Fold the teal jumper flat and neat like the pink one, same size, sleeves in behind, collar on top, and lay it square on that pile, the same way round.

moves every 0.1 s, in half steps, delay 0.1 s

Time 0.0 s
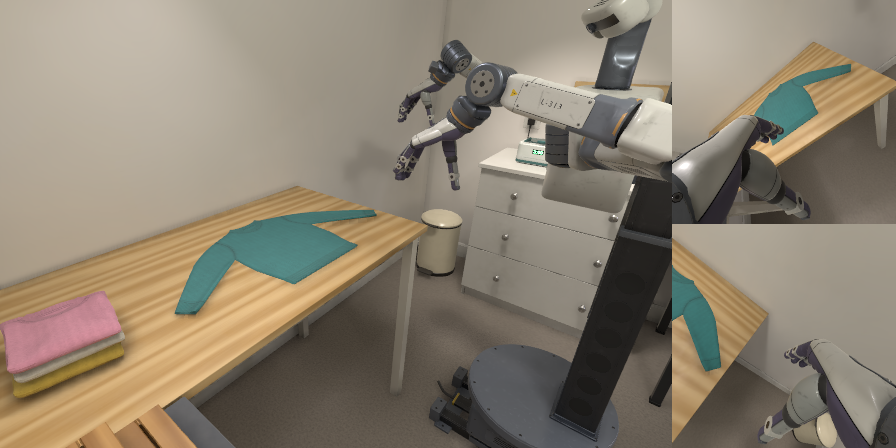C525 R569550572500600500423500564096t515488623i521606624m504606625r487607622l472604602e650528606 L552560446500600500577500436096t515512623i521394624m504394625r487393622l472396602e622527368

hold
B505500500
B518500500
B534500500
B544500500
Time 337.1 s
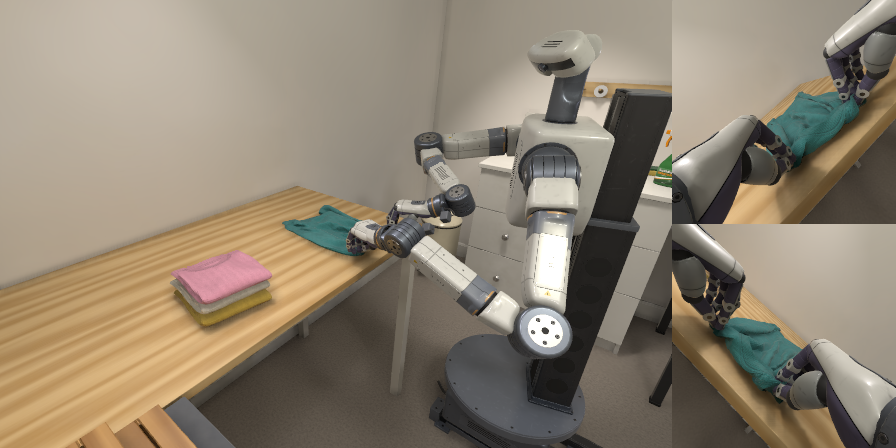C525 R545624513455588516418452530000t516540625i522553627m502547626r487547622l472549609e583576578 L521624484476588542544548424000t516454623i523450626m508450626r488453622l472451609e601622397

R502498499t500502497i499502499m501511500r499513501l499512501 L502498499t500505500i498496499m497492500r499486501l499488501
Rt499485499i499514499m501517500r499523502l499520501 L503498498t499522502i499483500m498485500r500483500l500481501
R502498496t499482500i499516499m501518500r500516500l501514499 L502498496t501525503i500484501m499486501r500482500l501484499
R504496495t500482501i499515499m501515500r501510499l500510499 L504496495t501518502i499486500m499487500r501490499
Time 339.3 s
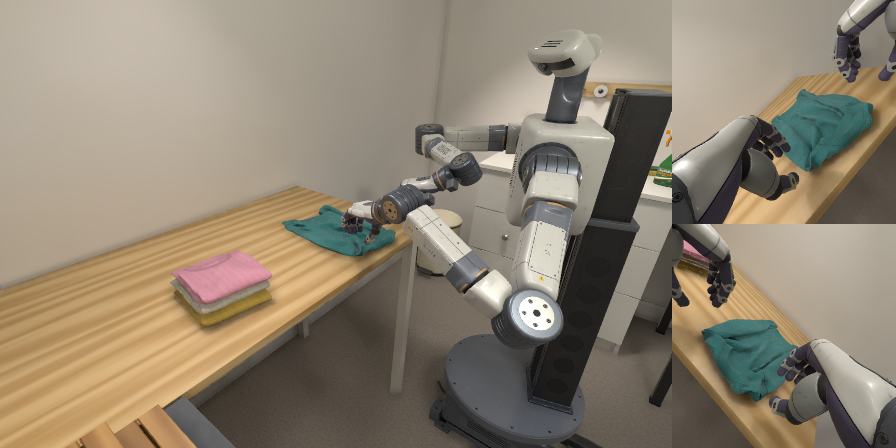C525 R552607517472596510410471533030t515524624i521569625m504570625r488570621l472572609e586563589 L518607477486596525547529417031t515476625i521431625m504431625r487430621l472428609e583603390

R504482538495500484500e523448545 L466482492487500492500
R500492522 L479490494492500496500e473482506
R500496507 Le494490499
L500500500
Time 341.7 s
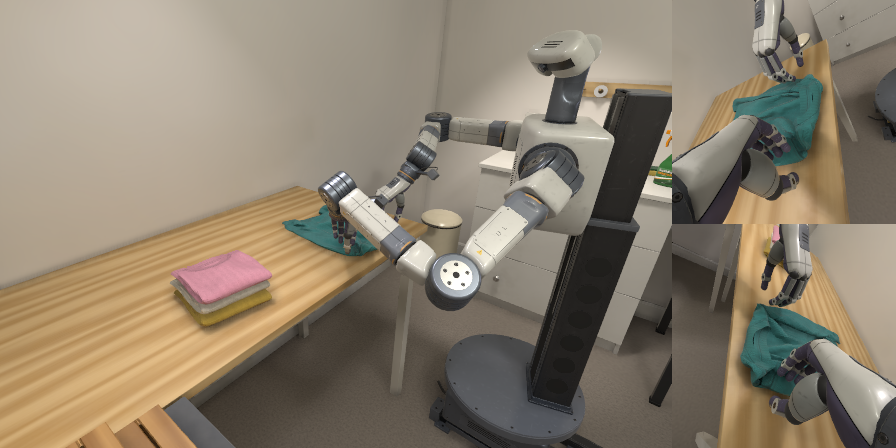C525 R544620523500600500406500466030t515524624i521569625m504570625r488570621l472572609e597562609 L512620483500600500482500402031t515476625i521431625m504431625r487430621l472428609e560602410

R500502500 L500502500
R501514502 L500514500
R502526503 L499526498
R502530503 L499530498
R501528502 L500528500
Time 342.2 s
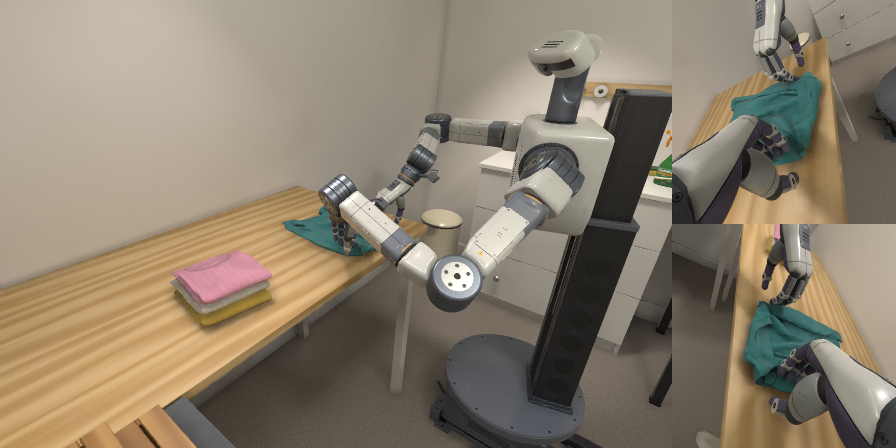C525 R545623523500600500406500466030t515524624i521569625m504570625r488570621l472572609e597565609 L512623483500600500482500402031t515476625i521431625m504431625r487430621l472428609e561603410

R500520500 L500520500
R500512500 L500514500
R500508500 L500508500
hold
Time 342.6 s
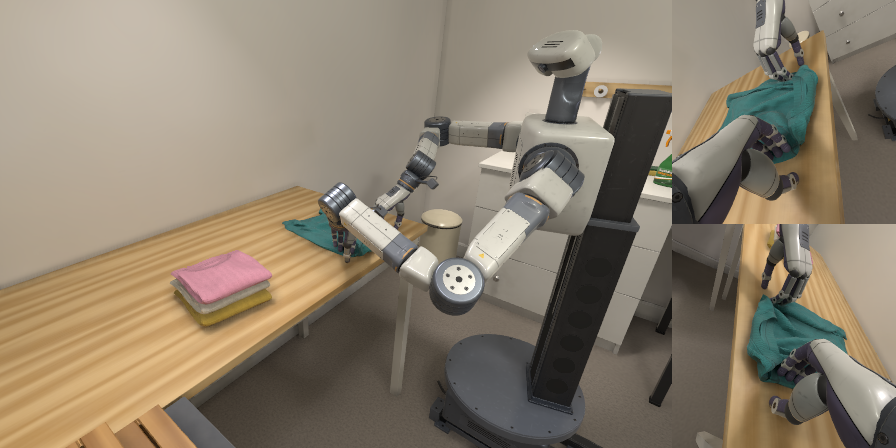C525 R545627523500600500406500466030t515524624i521569625m504570625r488570621l472572609e597567609 L511627483500600500482500402030t515476625i521431625m504431625r487430621l472428609e562604410

Li501499501
Ri500501500 L500504500
R502504499
hold
Li500498501
R500504500m501500501
hold
Rt500501500m500499501l501499500 Lt500498499i500500501m500501500l500501500
Rt500505500i500496500m500495500r500496500l501495500 Lt500494500i500506500m500505500r500504500l500505500
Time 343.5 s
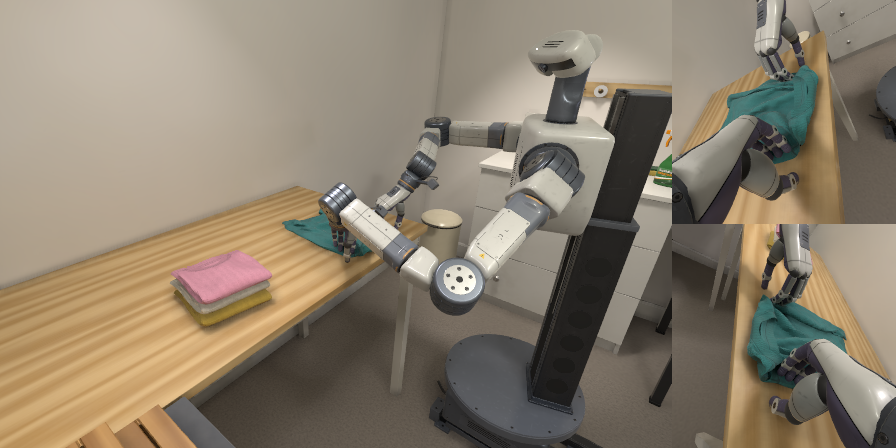C525 R545627523500600500406500466029t515525624i521569625m504569625r488570621l472572609e597567609 L511626483500600501482500402029t515476624i521432626m504431625r487430621l472428609e562604410

Li500507500
Rt500505500i500496500m500495500r500496500l500495500 Li500508499m500505500r500504500l500505500
Rt500504500i500496500m500495500r500496500l500495500 L501504497t500495500i500508499m500505500r500504500l500505500
Rt500504500i500496500m500495500r500496500l500495500 Lt500495500i500507500m500505500r500504500l500506500
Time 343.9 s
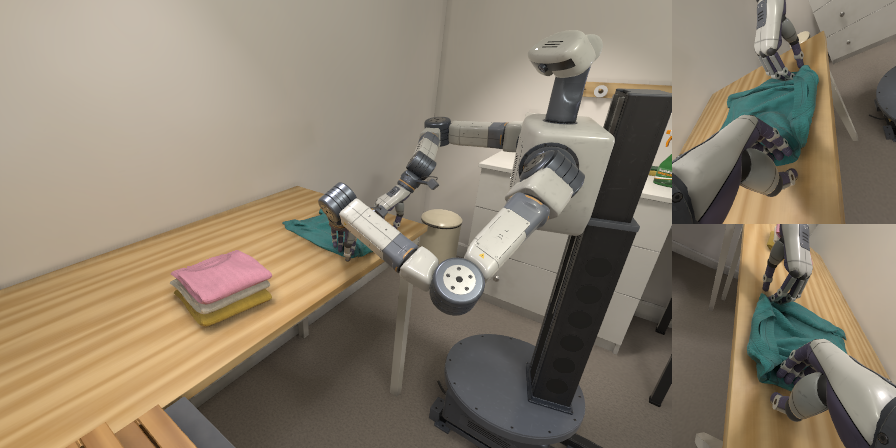C525 R545627523500600500406500466018t515530624i521565625m504563625r488565621l473565610e597567609 L512627483500600500482500402016t515470625i521440626m504437625r487435621l472435609e562604410

Rt500504500i500496500m500495500r500496500l500494500 Lt500495500i500505500m500505500r500504500l500506500
Rt500504500i500496500m500495500r500496500l500494500 Lt500495500i500506500m500505500r500504500l500506500
Rt500504500i500496500m500495500r500496500l500494500 Lt500495500i500507499m500505500r500504500l500506500
Rt500504500i500496500m500495500r500496500l500494500 Lt500495500i500507499m500505500r500504500l500506500
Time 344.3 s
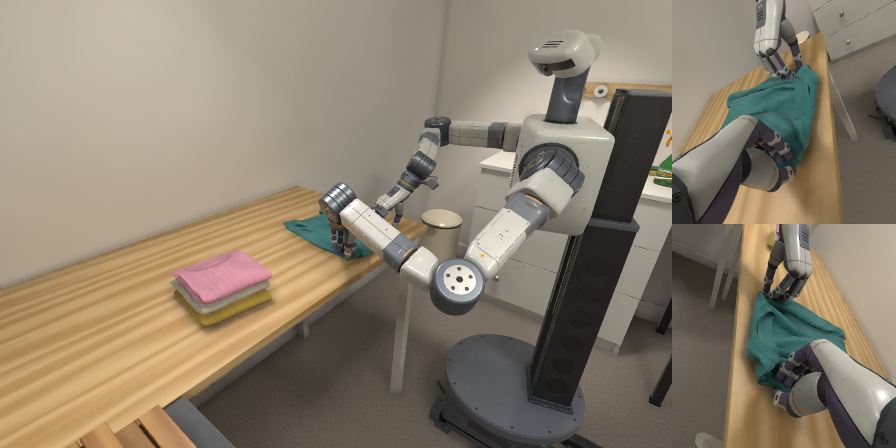C525 R545627523500600500406500466008t515535624i521559625m504556625r488559621l472558610e597567609 L512626483500600500482500402003t515463625i521447626m504444625r487441621l472443609e562604410

Rt500504500i500496500m500495500r500496500l500494500 Lt500495500i500506499m500505500r500505500l501506500
Rt500504500i500496500m500496500r500496500l500494500 Lt500494500i500504499m500505500r500505500l501506500
Rt500505500i500496500m500495500r500495500l500495500 Lt500493500m500505500r500505500
Rt500505500i500496500m500495500r500495500 L500504500t500493499m500505500r500505500
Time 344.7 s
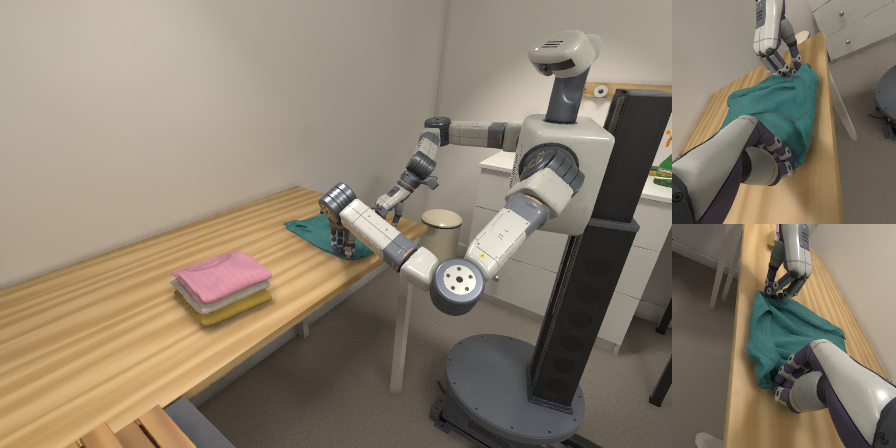C525 R545627523500600500406500466000t515539625i521555625m504551625r488554621l472551610e597567609 L512627483500600500482500402000t515460626i521451625m504450625r487446621l473450610e562604410

Rt500506500i500495500m500495500r500495500 Lt501490496i499505498m500502499r500507500
Rt499507499i500494499r500495500 Lt503474490i498513494m500506497l500501500
R501504502t499503498i500493498m500500499r500496500 Lt505463482i497519490m501509495
Rt500513496m500496498 Lt507461481i498520490
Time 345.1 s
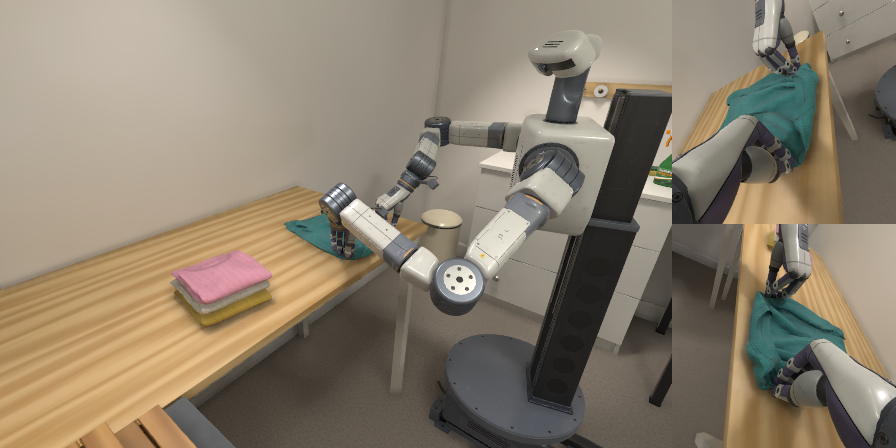C525 R545627523500600500406500466000t516539626i521553626m504549626r488548622l472549610e597567609 L512627483500600500482500402000t512457625i519452625m504452625r487453622l473451610e562604410

Rt502526489i499487494m501493496
Rt504538482i498481491m501490495
Rt504539479i498479490m501490494
Rt504538480
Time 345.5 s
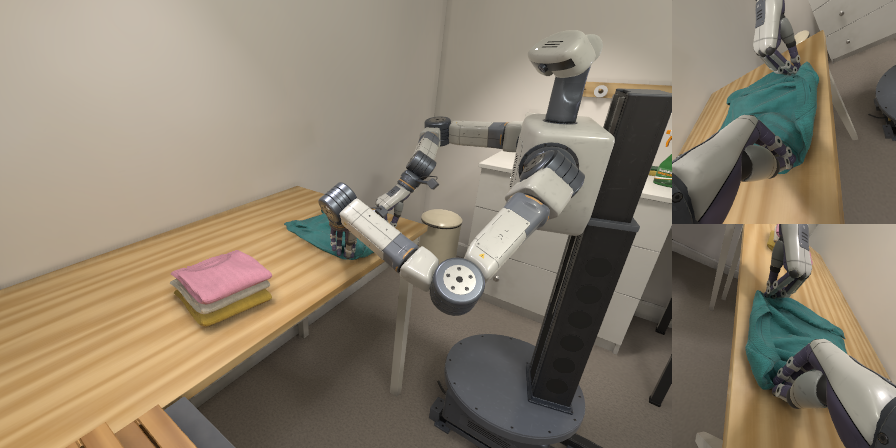C525 R545627523500600500406500466000t516541625i521553626m504548625r488547622l472549610e597567609 L512627483499600500482500402000t515454625i523451625m506451625r487453621l473451610e562604410

hold
R500504500
Ri499478490
hold
hold
hold
Rm501491495
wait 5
R500494500 L499496498500498500500
R500484500 L498486497
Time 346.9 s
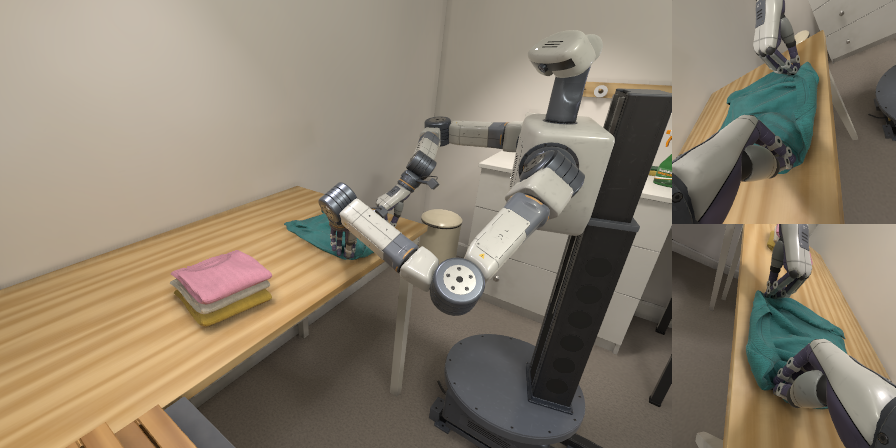C525 R545626523500600500406500466000t515542625i521554626m504547625r488547622l472549610e597566609 L512626483499600500482500402000t515454625i523451625m506451626r487453621l473451610e562604410

R501472502500502500500 L495472496500498500500
R502462503500504500500 L493462497501496497500
R504456507500506500500 L491456497502494499500
R503454508500506500500 L489454495502494499500
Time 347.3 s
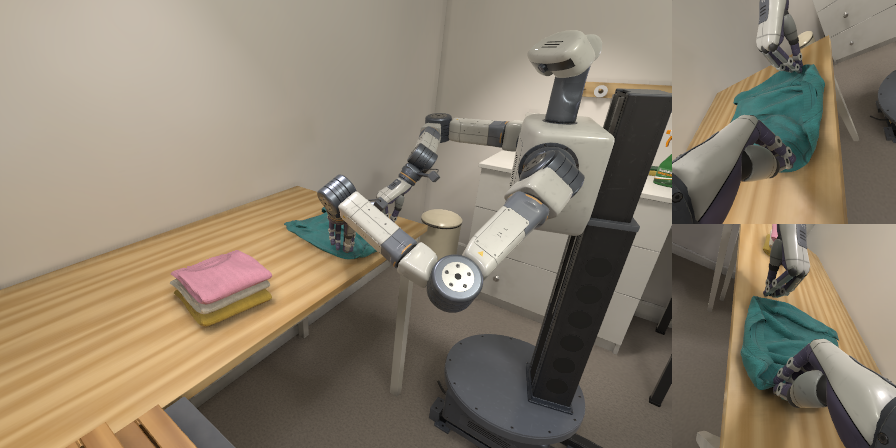C525 R545619524500600500405500469000t515542625i521554626m504547625r488547622l472549610e598562610 L510619482500600501485501401000t515454625i523451625m506450626r487453621l473451610e560602410

R502452511499506503500 L487452494502494499500
R503454515501506504500 L482454495504494499500t500503500i498499500m498499500r500496500l500496500
R500458519499506506500 L483458497504494499500
R500464519 L483464497504494499500m498500499
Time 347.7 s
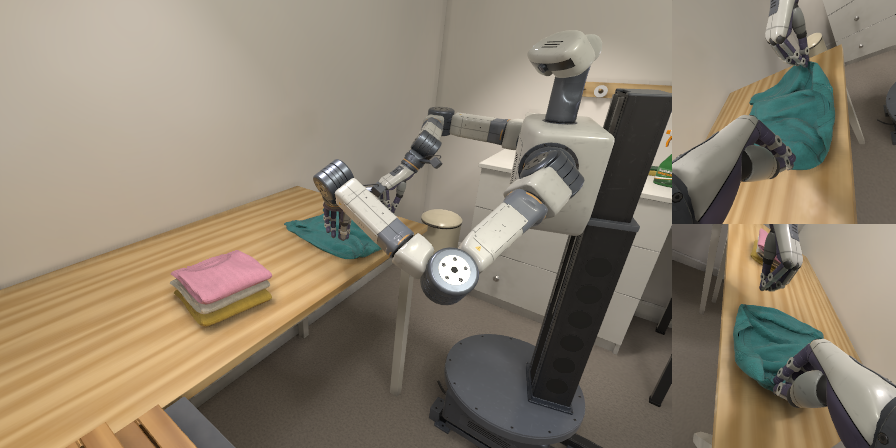C525 R546609527497600500404497473000t515542625i522554626m504547625r488547622l472549610e600557612 L507609481501600503490503401000t514457625i521449626m505450626r487451621l473449609e557598411

R499472517498504501500 L484470498503496501500t502492497i499505498m499502499
R499480513499504503500 L487480499502496499500t502491497i500505498
R500488507 L493490500t501496498i500502499m500500499
Lt501498499i500501500m500499500
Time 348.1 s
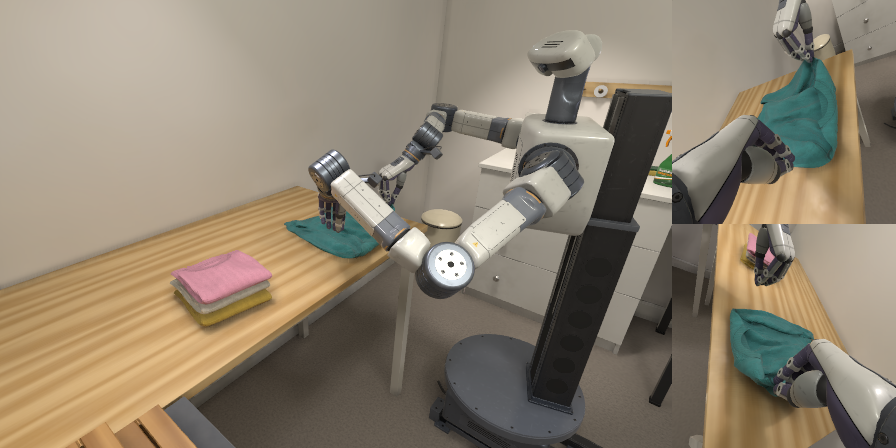C525 R545604530495600499403495475000t515542625i522554626m504547625r488547622l472549610e602554615 L504604481501600505493505400000t514457624i521449626m504450625r487449621l473447610e555596412

L500500500m501500500
Lt501497499i500503499m500501500
Li500502499m500501500
Lt501497499
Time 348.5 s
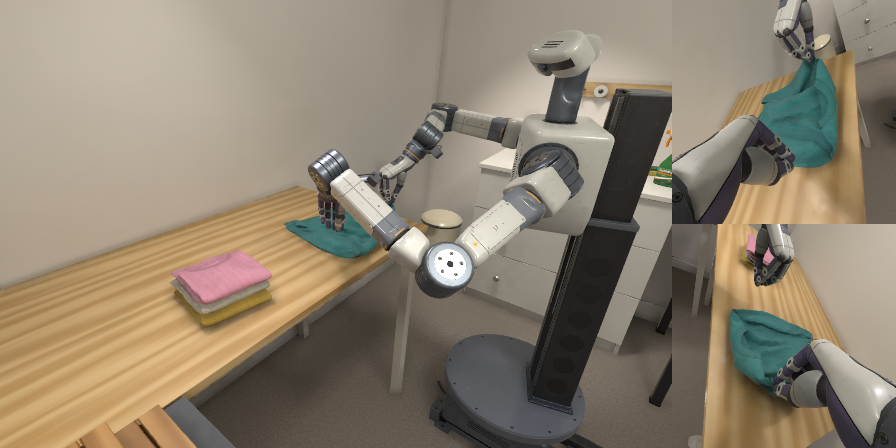C525 R545604530496600499403495475000t515542625i522554626m504547625r488547622l472549610e602554615 L504604481501600505493505400000t514457624i522449626m504450625r487449621l473447610e555596412

hold
Li500502499
hold
hold
Lt501496498
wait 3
L504504502t500499500i500501500m500499500r500498500l500498500
L508508502498500501500t500509501i501491501m500492500r500491501l500494500
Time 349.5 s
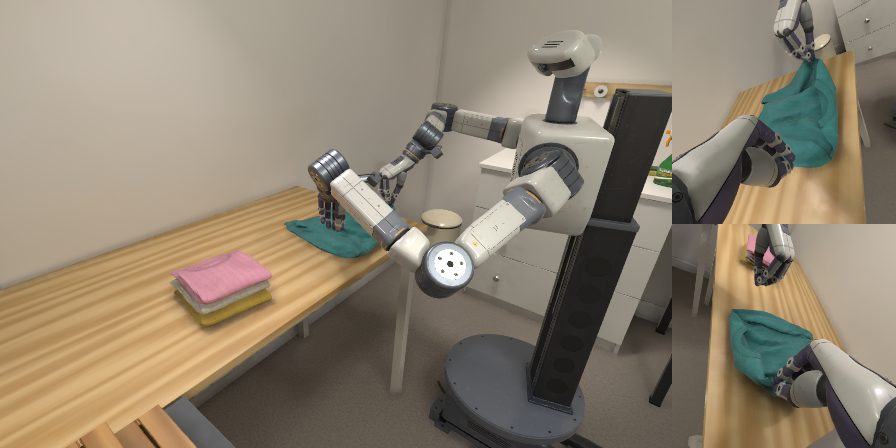C525 R545604530496600499403495475000t515542625i522554626m504547625r488547622l472549610e602554614 L504604481501600505493505400000t514457623i522448625m504450625r487449621l473447610e555596412

L513512501t500519501i500483501m500479503r500480501l499484500
L516516502498502501500t500521500i500483500m500484500r501484500l499482500
L517520503496502501500i499486499m500488499r501492499l500487500
L518524505496500501500i499493499m500494498r500494499l501492499
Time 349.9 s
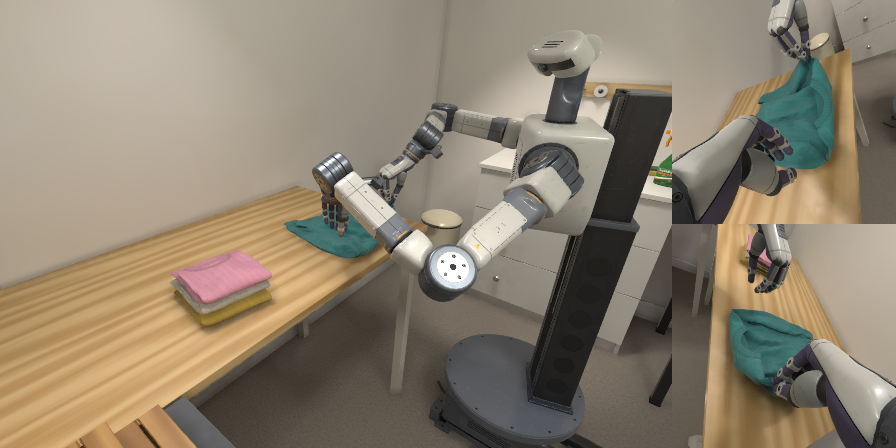C525 R545604530496600499403495475000t515542625i522554626m504547625r488547622l472549610e602554614 L507607481500600503492503400028t514475624i522432626m504432626r488432622l472430610e557598411

L518524505496500501500t501502500
L517524503i499500500
L517524503498500501500
L514526503t500499500
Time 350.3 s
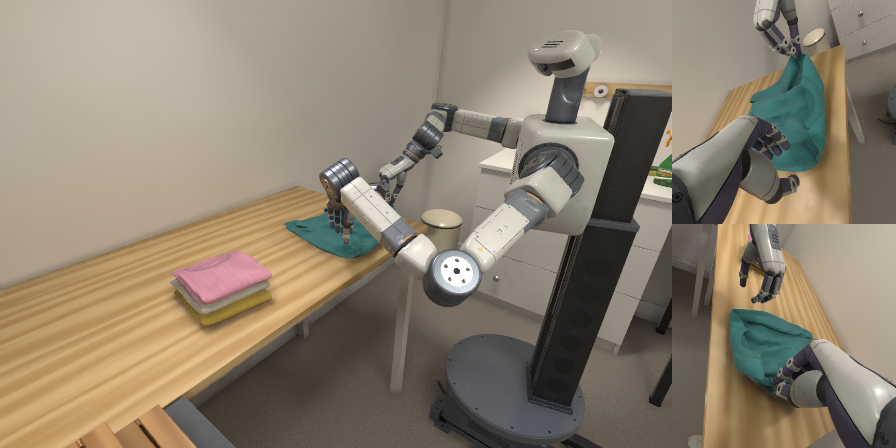C525 R545604530496600499403495475000t515542625i522554626m504547625r488547622l472549610e602554614 L511613482500600500492500400037t515479624i521428625m504428625r487427621l473425609e560600409

L511524502
L511522502
L508518502
L506512501
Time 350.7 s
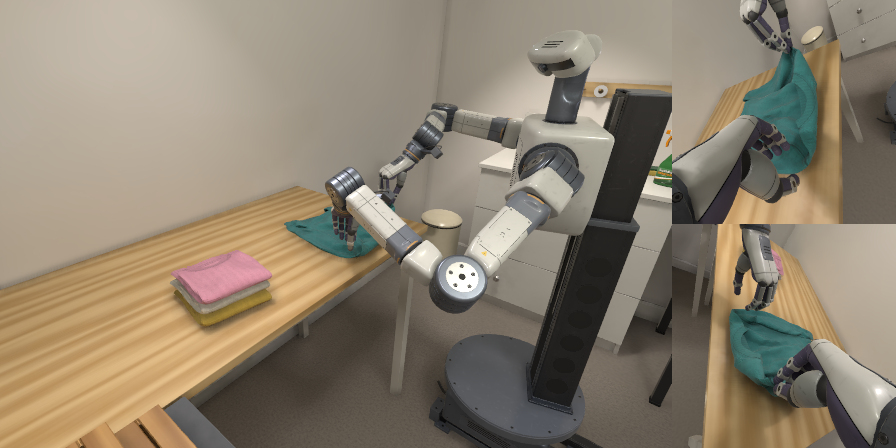C525 R545604530496600499403495475000t515542625i522554626m504547625r488547622l472549610e602554614 L513618483499600500492500400036t515479624i521428625m504427625r487427621l473425609e562602407

L503506501
hold
L500500500
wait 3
L500512500
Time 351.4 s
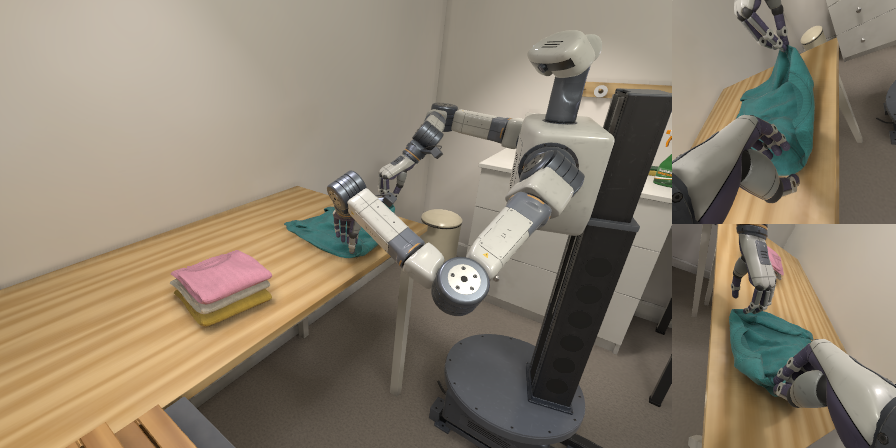C525 R545604530496600499403495475000t515542625i522554626m504547625r488547622l472549610e602554614 L514619483499600500492500400036t515479624i521428625m504427625r487427621l473425609e563602407

L500528500
L500536500
L502536499
L500528500
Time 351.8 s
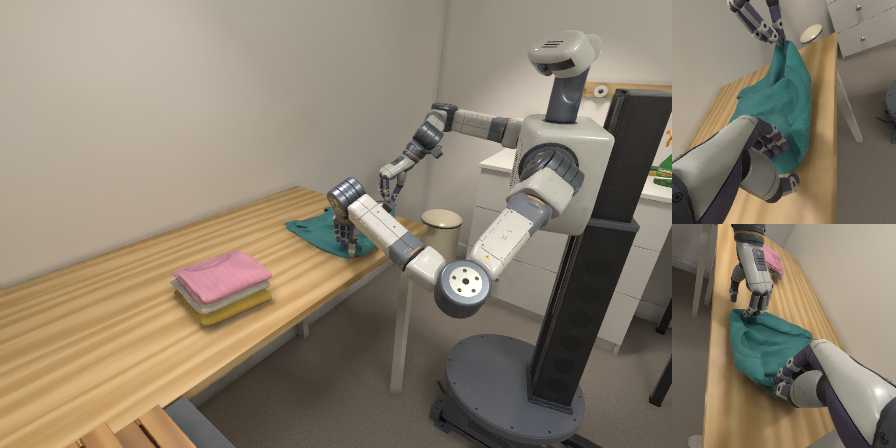C525 R545604530496600499403495475000t515542625i522554626m504547625r488547622l472549610e602554614 L514625483499600500492500400036t515479624i521428625m504427625r487427621l473425609e565604407

L500518500
L500512500
Li500499500m500500501
L500508500
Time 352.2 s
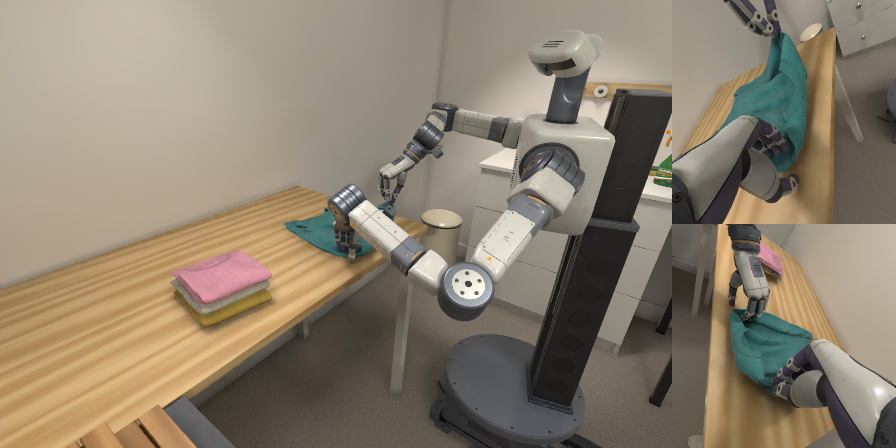C525 R546604530495600499403495475000t515542625i522554626m504547625r488547622l472549610e602554614 L514627483499600501492501400035t515479624i521429625m504429625r487427621l473425609e565605406

Li500498500m500499501
Li501498501
Li501497501m500498501
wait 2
Li500497501
Lt500496501i500503501m500504501r500504500l500506500
Lt500496500i500504500
L499506498t500495500i500506500m500505500r500504500l500506500
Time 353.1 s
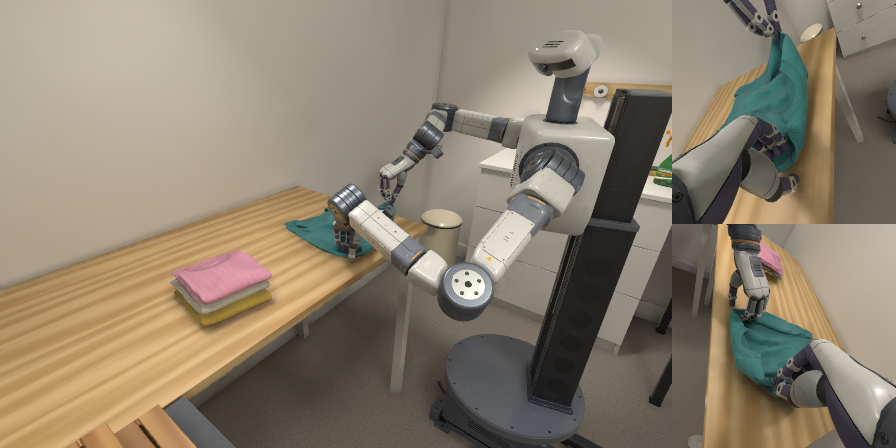C525 R546604530495600499403495475000t515542625i522554626m504547625r488547622l472549610e602554614 L514626483499600501492501400031t515476625i521430626m504431626r487430621l472430609e565605407

Lt500495500i500507500m500506500r500504500l500505500
L501506497i500506500m500505500r500504500l500505500
Lt500496500i500507500m500505500r500504500l500505500
Lt500495500i500507500m500505500r500504500l500504500
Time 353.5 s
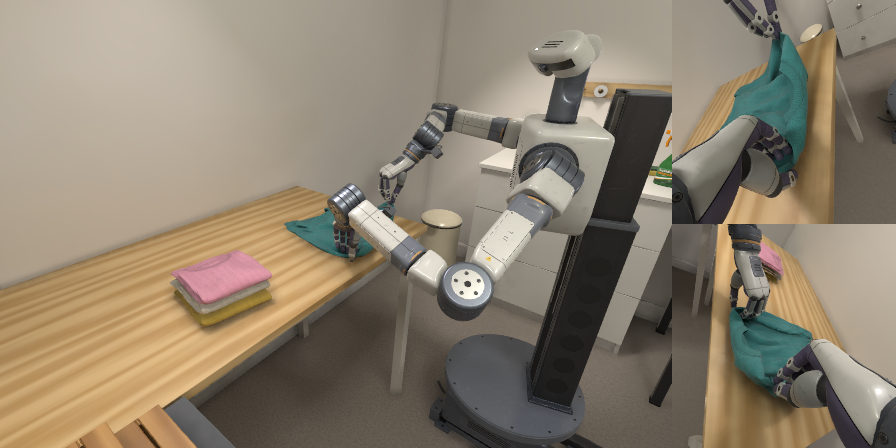C525 R546604530496600499403495475000t515542625i522554626m504547625r488547622l472549610e602554614 L514626483499600501492501400019t515471625i521436626m504437625r487435621l472436609e565605407

Lt500495500i500507500m500505500r500504500l500504500
Lt500495500i500508499m500505500r500504500l500504500
Lt500495500i500508499m500505500r500504500l500504500
Lt500495500i500508499m500505500r500504500l500504500
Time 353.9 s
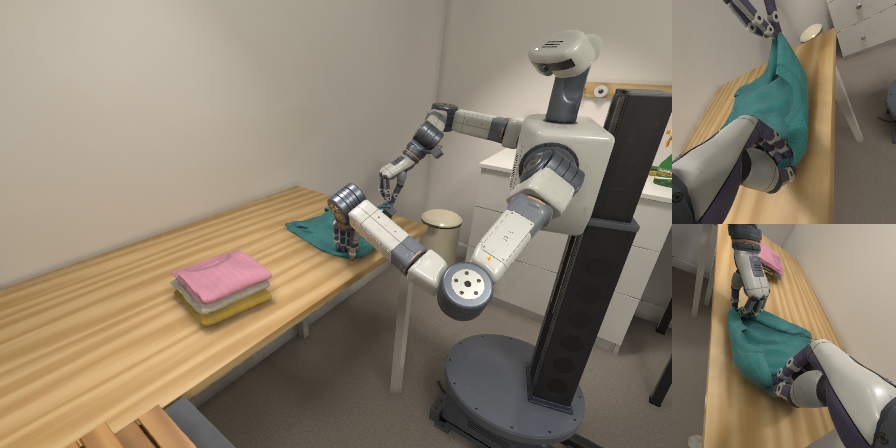C525 R546604530496600499403495475000t515542625i522554626m504547625r488547622l472549610e602554614 L514626483499600501492501400006t515465625i521444626m504444625r487440621l472441609e565605407

Lt500495500i500507499m500505500r500504500l500504500
Lt500495500i500506499m500505500r500505500l500505500
Lt500494499i500503499m500505500r500505500l500505500
Lt500492499i499501499m500505500r500505500l501505500
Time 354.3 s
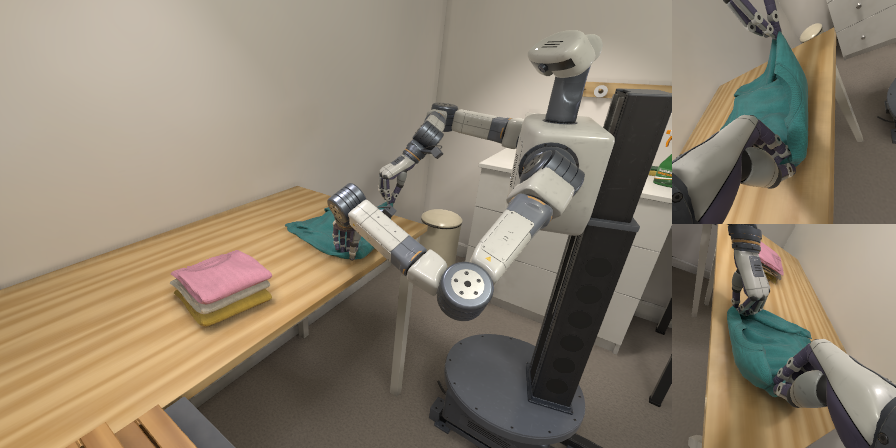C525 R546604530496600499403495475000t515542625i522554626m504547625r488547622l472549610e602554614 L514626483499600501492501400000t515463625i522449626m504449626r487445621l472447609e565605407

Lt500493499i499503499m500501500r500507500l501505500
Lt502482494i499510497m500503498r500506500
Lt504469486i498517493m501507496
Lt505461479i497523489m501510494
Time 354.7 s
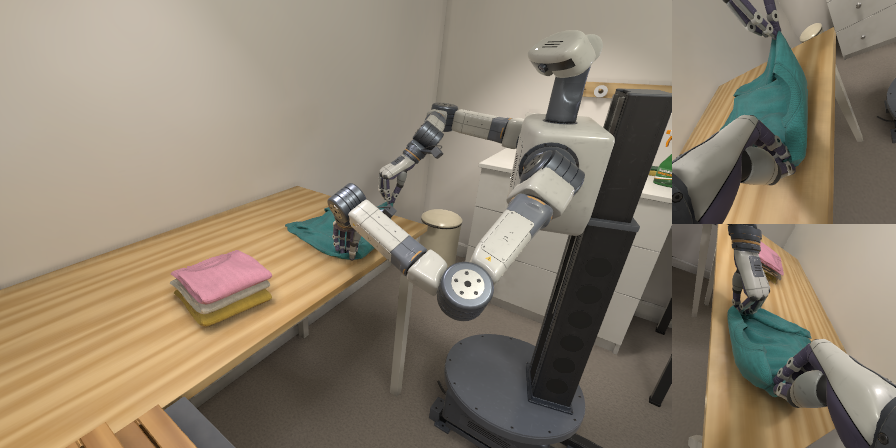C525 R546604530496600499403495475000t515542625i522554626m504547625r488547622l472549610e602554614 L514627483499600501492501400000t515460625i523449626m504450625r487452622l473451609e565605406

hold
hold
hold
Lt506464481m502510495
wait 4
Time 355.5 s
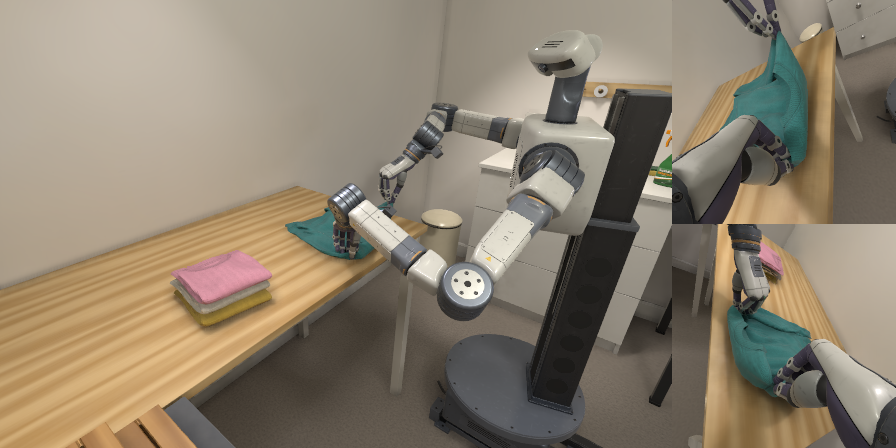C525 R546604530495600499403495475000t515542625i522554626m504547625r488547622l472549610e602554614 L514627483499600501492501400000t514458624i522449626m504450625r487453621l473451609e565605407

hold
hold
hold
L500508500
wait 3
L499500498
L497490499
L496480501499500498500
L496470501
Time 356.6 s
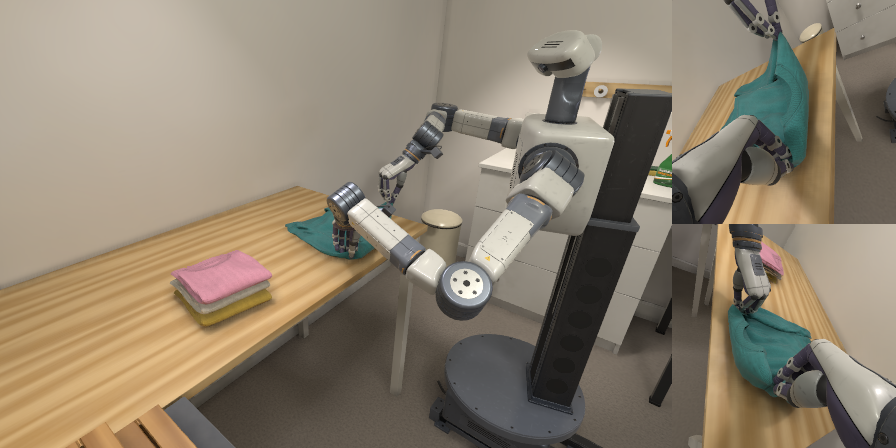C525 R545604530496600499403496475000t515542625i522554626m504547625r488547622l472549610e602554614 L513624483500600500492500400000t514458624i522449626m504450626r487453621l473451609e564604407

R500500500 L494464499
L492460498
L488460501502500499500
L487462502503500498500
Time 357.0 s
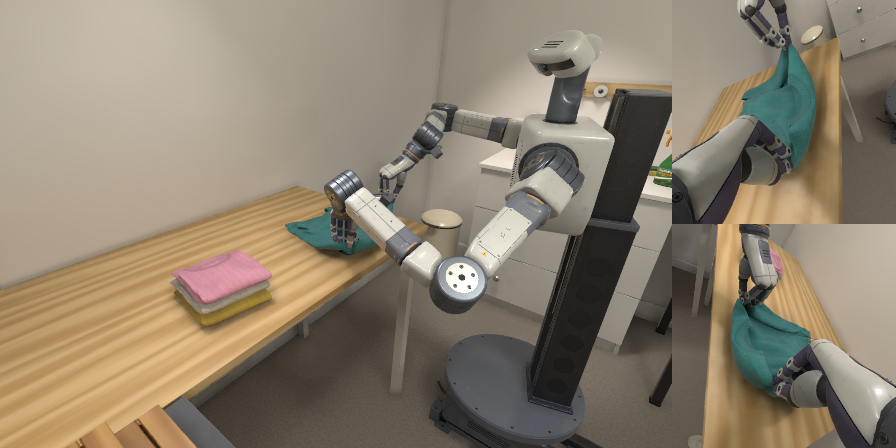C525 R545604530496600499403495475000t515542625i522554626m504547625r488547622l472549610e602554614 L512616483500600500492500400000t514458624i522449626m504449626r487453621l473451609e561601409

L487462502
L484464501503500501500
L484468501504500499500
L484470501
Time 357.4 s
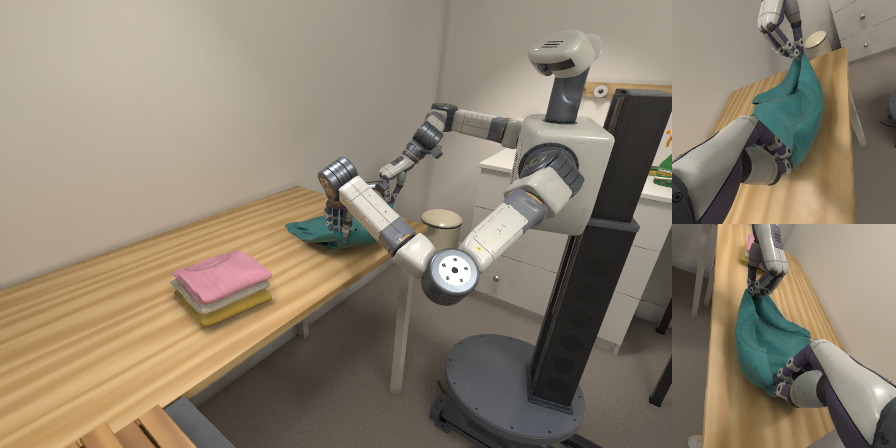C525 R545604530496600499403495475000t515542625i522554626m504547625r488547622l472549610e602554614 L509609483501600503492503400000t514458624i522450626m504449626r487453621l473451609e557599411

L487476502503500501500
L489482502
hold
hold
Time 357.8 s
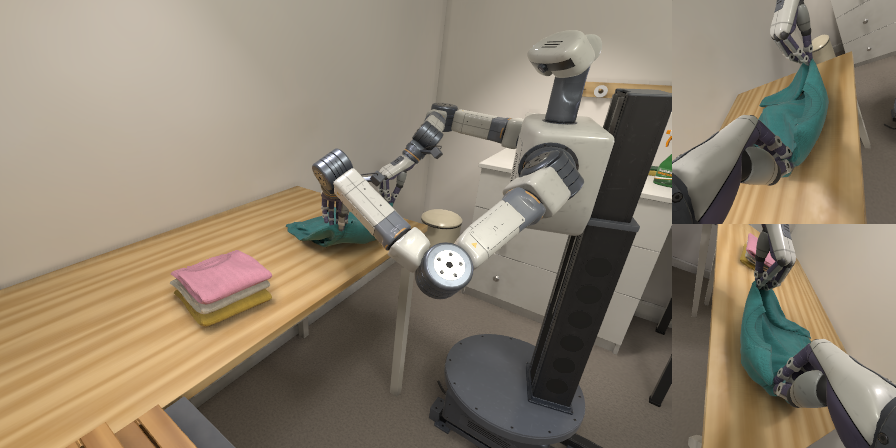C525 R545604530496600499403495475000t515542625i522554626m504547625r488547622l472549610e602554614 L506605483501600504492505400000t514458624i522450626m504449626r487453621l473451609e555597413

hold
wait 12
R500498500 L500496500
R500486500e500486500 L500486500e500486500
R500470500e500468500 L500472500e500470500
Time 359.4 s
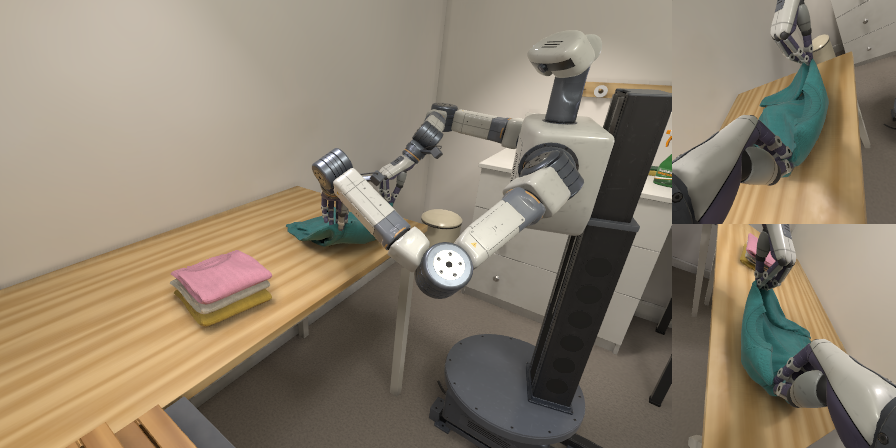C525 R545604530496600499403496475000t515542625i522554626m504547625r488547622l472549610e602553614 L506604483501600504492504400000t514458624i522450626m504449626r487453621l473451609e555596413

R500456500e500456500 L500456500e500458500
R502450499e500454500 L502448499e498454501
R500448500e500452500 L500448500e498454501
R500456500e500456500 L500456500e500456500
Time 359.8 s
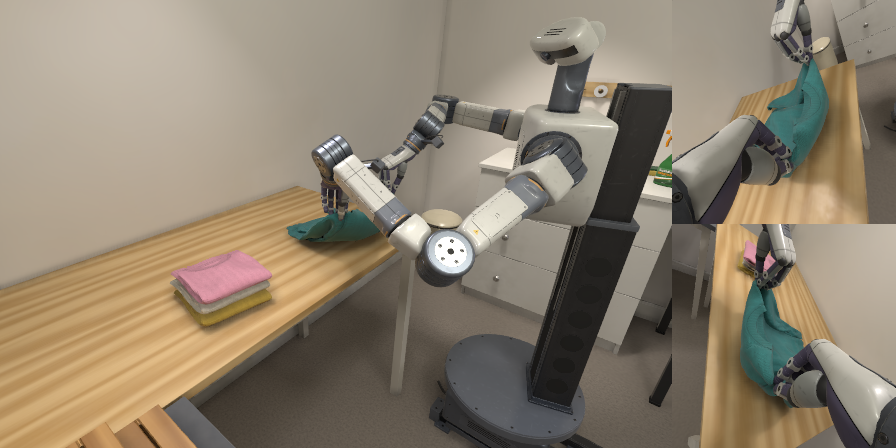C525 R545594530496600499403495475000t515542625i522554626m504547625r488547622l472549610e602543614 L506594483501600504492504400000t514458624i522450626m504449626r487453622l473451609e555586413

R500462500e500460500 L500462500e502458499
R500472500e500468500 L500472500e503464498
hold
hold
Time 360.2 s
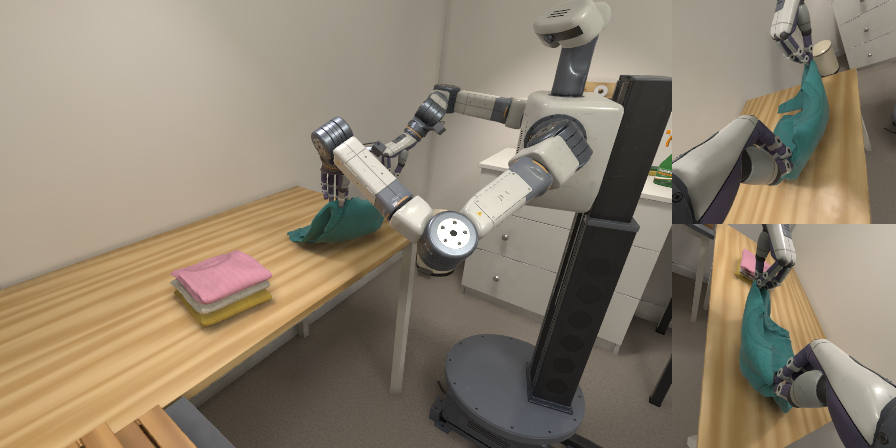C525 R545586530495600499403495475000t515542625i522554626m504547625r488547622l472549610e602537614 L506587483501600504492504400000t514458624i522450626m504449626r487453622l473451609e555579413

hold
hold
hold
hold
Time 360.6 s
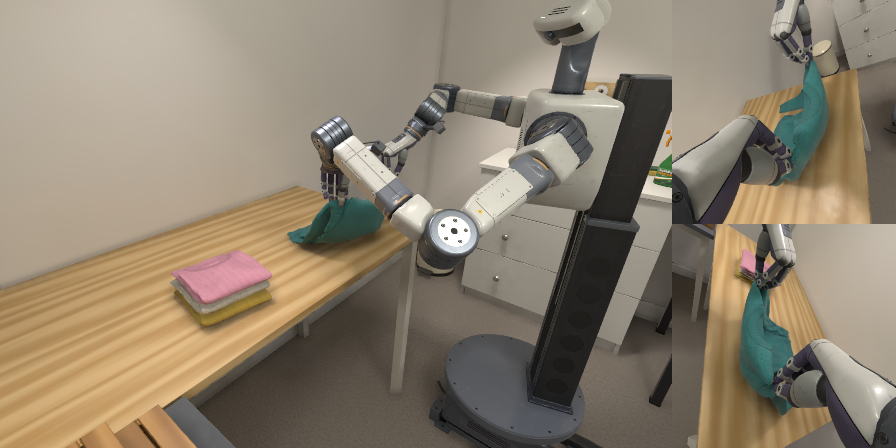C525 R545587530496600499403495475000t515542625i522554626m504547625r488547622l472549610e602537614 L506587483501600504492504400000t514458624i522450626m504449626r487453622l473451609e555579413

hold
hold
R494490506499504503500 L493488504503496501500
R490478514499508506500 L487476509504492499500
R486466522500512507500 L477466513507488500500
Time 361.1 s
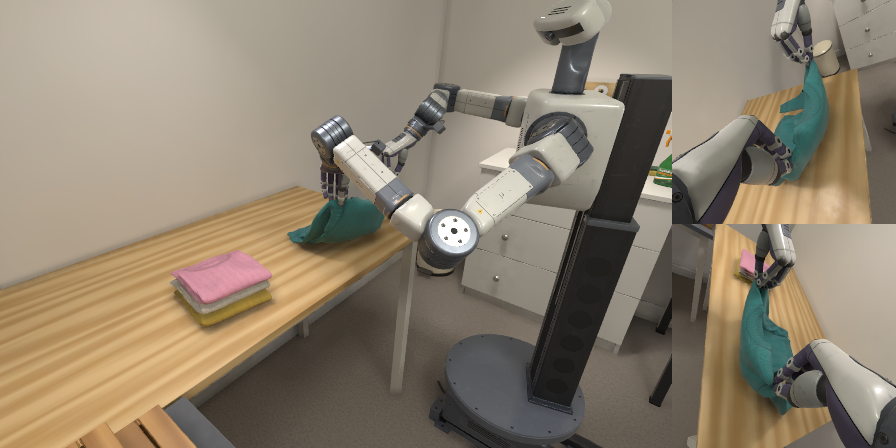C525 R544585530494600499403494477000t515542625i522554626m504547625r488547622l472549610e603536615 L505586484501600506494506400000t514458624i522450626m504449626r487453622l473451609e554579414

R480460528498514508500 L471460517510484501500
R473454532499518510500 L466454520513482501500
R470452534501520512500 L463450524513482501500
R468452535499520513500 L460450527513480501500
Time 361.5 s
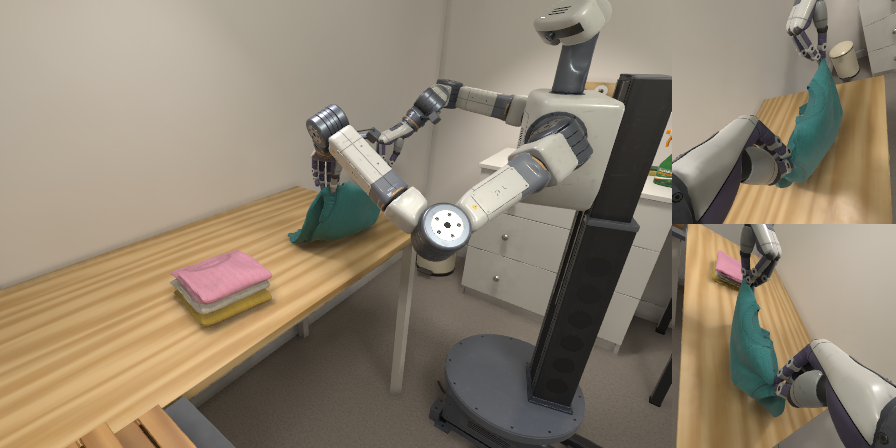C525 R539576537488599499401488489000t515542625i522554626m504547625r488547622l472549610e605532616 L499577488499599513505513401000t514458624i522450626m504449626r487453622l473451609e551576418

R468454535499518513500 L461454528511480502500
R467456537499518513500 L462454530511482502500
R464456536502518513500 L462456533512484504500
R462458537502516513500 L460458534512484504500
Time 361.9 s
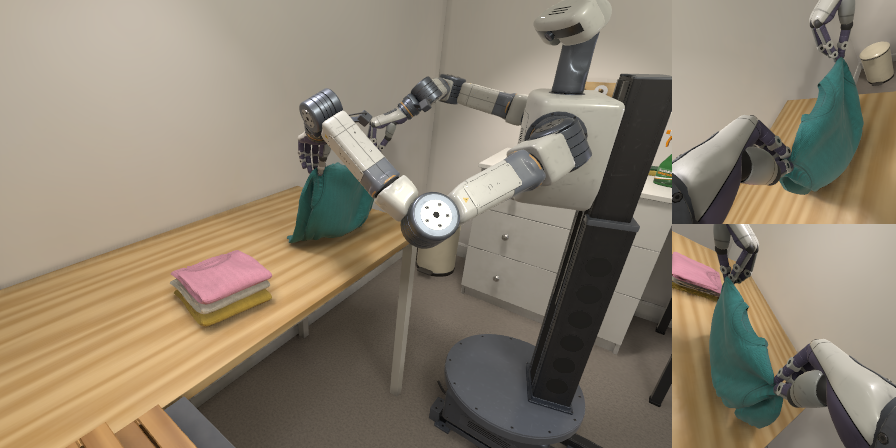C525 R532566545478598501402478503000t515543625i522554627m504547624r488547622l472549610e606528617 L490566495496598522519522404000t514458624i522450626m504449626r487453621l473451609e546572425

R462458537502514513500 L458458535512484504500
R460460538502516513500 L458460535513484506500
R459460539502516513500 L458460538513484506500
R458462538503516512500 L458462538512484504500
